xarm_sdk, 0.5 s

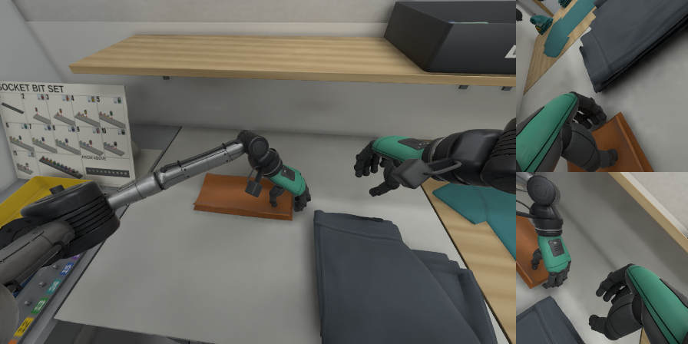R 447 -163 986, 15 6 -99, 92 36 16, 30, tips 15 24 125, 21 69 125, 4 69 126, -13 70 121, -28 72 109. L 490 -10 817, 5 8 -100, -2 100 7, 49, tips 15 -15 125, 21 -78 125, 4 -79 125, -13 -78 121, -28 -81 109. Base. Head 8 38. Camera 139 12 1297, 70 11 -71, 14 -99 -2
right.set_servo_cartesian([447.0, -163.2, 985.5, 170.7, 0.0, 111.1])
right.set_gripper_position(265)
right.move_thumb(14.8, 24.4, 124.8)
right.move_index(21.3, 69.2, 125.3)
right.move_middle(4.0, 69.3, 125.5)
right.move_ring(-12.7, 69.7, 121.4)
right.move_little(-27.9, 71.6, 109.2)
left.set_servo_cartesian([490.4, -10.0, 817.3, 175.7, 2.8, -179.3])
left.set_gripper_position(430)
left.move_thumb(15.0, -15.1, 124.9)
left.move_index(21.1, -78.2, 125.4)
left.move_middle(3.7, -79.1, 125.4)
left.move_ring(-12.8, -78.0, 121.1)
left.move_little(-27.6, -80.6, 109.3)
base.move(0.0, 0.0, 0.0)
head.move(8.0, 38.1)

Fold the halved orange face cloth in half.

right.set_servo_cartesian([447.9, -163.4, 985.2, 170.8, 0.0, 111.1])
right.set_gripper_position(267)
right.move_thumb(15.0, 24.5, 124.8)
right.move_little(-27.9, 71.7, 109.2)
left.set_servo_cartesian([490.0, -4.1, 812.1, 174.2, 2.6, -179.4])
left.set_gripper_position(71)
left.move_thumb(16.6, -44.5, 118.2)
left.move_index(20.1, -60.1, 122.6)
left.move_middle(3.7, -67.3, 123.6)
left.move_ring(-12.1, -67.8, 121.1)
left.move_little(-27.7, -70.5, 109.3)
head.move(8.0, 38.0)
